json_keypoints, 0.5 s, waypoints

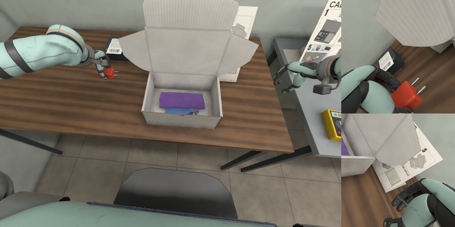R 466 -317 188, 0 0 -100, 93 38 0, 22, tips 13 22 104, 18 57 105, 4 57 105. L 504 294 156, -4 0 -100, -99 -11 4, 31, tips 13 -16 104, 18 -59 105, 4 -60 105. Base. Head 6 54. Camera 129 7 568, 47 6 -88, 10 -100 -1
{"right": {"points": [466.3, -317.0, 307.9, 446.8, -325.0, 187.9, 485.8, -309.0, 187.9], "thumb": [12.9, 22.0, 104.5], "index": [17.9, 56.8, 105.2], "middle": [4.0, 56.8, 105.2]}, "left": {"points": [508.8, 294.0, 276.1, 478.7, 291.2, 157.3, 529.0, 296.7, 155.2], "thumb": [12.8, -16.3, 104.2], "index": [17.6, -59.0, 105.5], "middle": [3.8, -59.9, 105.4]}, "base": [0.0, 0.0, 0.000], "head": [0.098, 0.949]}

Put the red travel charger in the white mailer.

{"right": {"points": [466.4, -317.5, 307.7, 447.0, -325.4, 187.7, 485.9, -309.4, 187.7], "thumb": [12.8, 21.7, 104.1], "middle": [3.9, 57.4, 104.6]}, "left": {"points": [458.9, 110.2, 273.4, 428.0, 109.1, 156.1, 463.8, 110.1, 152.2], "thumb": [14.7, -37.2, 98.5], "index": [16.9, -45.6, 101.2], "middle": [3.4, -51.5, 102.3]}, "base": [0.1, 0.1, 0.000]}
